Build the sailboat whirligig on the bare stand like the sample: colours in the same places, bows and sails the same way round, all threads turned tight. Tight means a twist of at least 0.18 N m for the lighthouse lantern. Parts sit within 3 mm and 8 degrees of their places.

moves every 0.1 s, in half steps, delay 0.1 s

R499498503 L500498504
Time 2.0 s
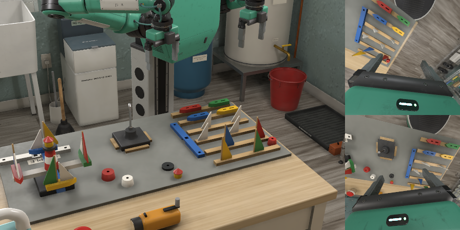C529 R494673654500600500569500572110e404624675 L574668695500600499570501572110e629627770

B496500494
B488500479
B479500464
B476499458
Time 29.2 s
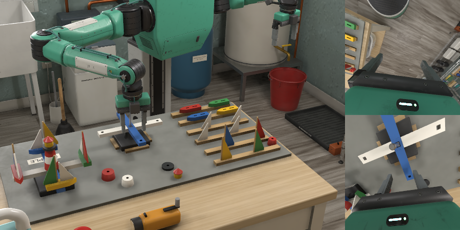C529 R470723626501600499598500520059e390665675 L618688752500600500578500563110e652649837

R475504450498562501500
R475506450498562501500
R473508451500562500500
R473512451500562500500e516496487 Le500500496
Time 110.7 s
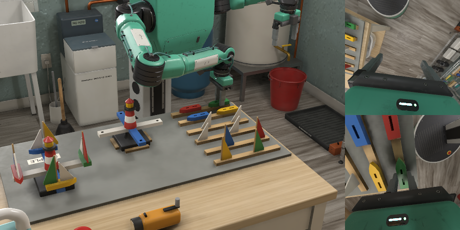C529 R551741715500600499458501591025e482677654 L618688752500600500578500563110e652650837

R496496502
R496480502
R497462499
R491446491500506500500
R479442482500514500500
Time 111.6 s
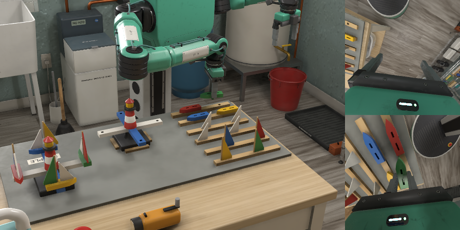C529 R541728705500600500483500598025e469670651 L618688752500600500578500563110e652650837

R417486424500560500500e376494502
R418486426500558500500e375490509
R418488426500558500500
R417488427500560500500
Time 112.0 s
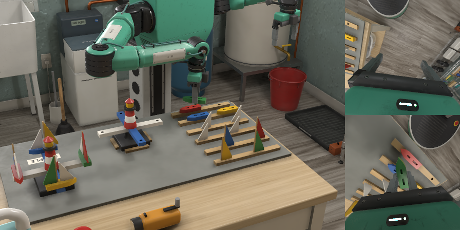C529 R523725689501600500527500596025e441668651 L618688752500600500578500563110e652650837

R418486426500560500500
R418486426499560503500
R418488426499560503500e406490540
R419488428500558500500
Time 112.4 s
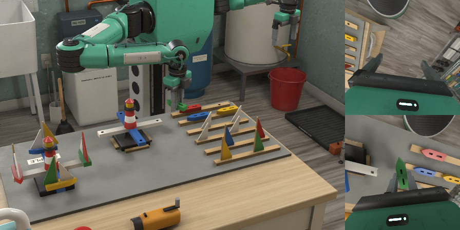C529 R508723675501600500563499578025e416667658 L618688752500600500578500563110e652651837

R429488436500550500500
R443492449500540500500
R463500466498528501500
R480508484498516501500
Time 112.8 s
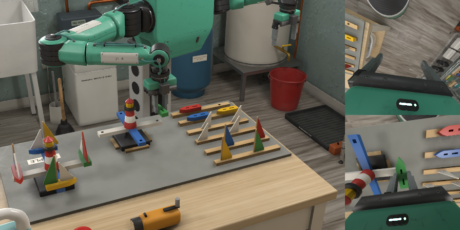C529 R492721660501600501589499546025e399666668 L618688752500600500578500563110e652650837

R493506495
R497502499
R500498500500500500500
hold
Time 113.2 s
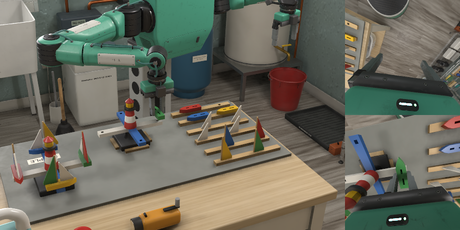C529 R490723658501600500591499542025e397666669 L618688752500600500578500563110e652650837

hold
R499498503
hold
R499502503
R499506503
R498510501501500502500
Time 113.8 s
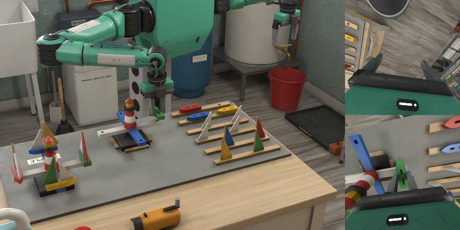C529 R490723658501600500591499542025e397666669 L618688752500600500578500563110e652650837

R498512501
R499512503
R499512503
R499508503
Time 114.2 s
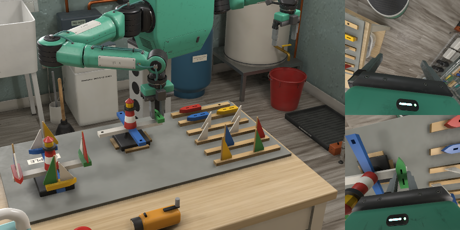C529 R490725658500600501591500542025e397667669 L618688752500600500578500563110e652650837

hold
hold
hold
R499502503
R499508503
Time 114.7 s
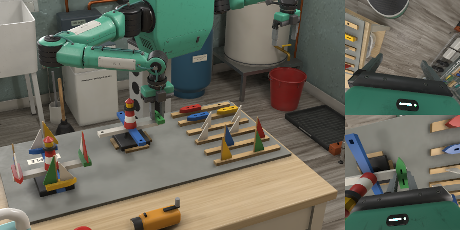C529 R490727658500600501591500542025e397667669 L618688752500600500578500563110e652650837

R499508503
R499504503500500500513
hold
hold
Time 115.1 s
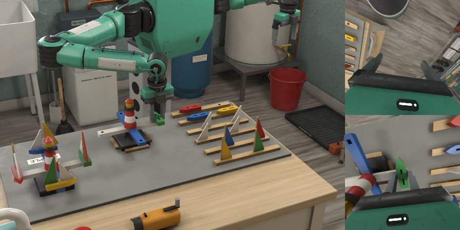C529 R490728658500600501591500542038e397668669 L618688752500600500578500563110e652650837

hold
R500496500
R500480500
R502464504
R507454508500492500500
